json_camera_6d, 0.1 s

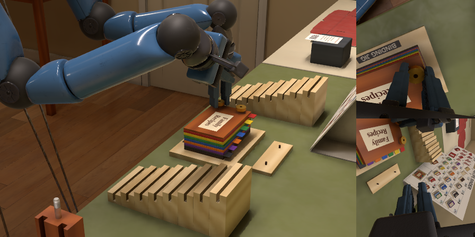R 104 -93 1115, 46 22 86, 31 -95 7, 10. L 106 -46 1375, 1 90 44, 89 -21 40, 23. Base. Camera 1476, -1 -90 -44
{"right": {"position": [0.104, -0.093, 1.115], "rotation": [-0.832, -0.234, 0.503, 0.310, -0.948, 0.071], "gripper": 0.010}, "left": {"position": [0.106, -0.046, 1.375], "rotation": [-0.455, -0.386, 0.803, 0.891, -0.210, 0.404], "gripper": 0.023}, "base": [0.000, 0.000, 0.000]}

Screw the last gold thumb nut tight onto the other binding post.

{"right": {"position": [0.104, -0.094, 1.115], "rotation": [-0.832, -0.234, 0.504, 0.310, -0.948, 0.071], "gripper": 0.010}, "left": {"position": [0.106, -0.046, 1.374], "rotation": [0.040, -0.441, 0.897, 0.999, 0.006, -0.041], "gripper": 0.014}, "base": [0.000, 0.000, 0.000]}
